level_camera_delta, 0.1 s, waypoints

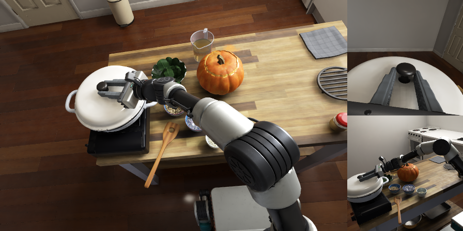R -341 589 433, -91 28 30, 32 -1 95, 39. Camera 819, -12 88 45, 99 13 0

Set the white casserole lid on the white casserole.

R503504498500500498491
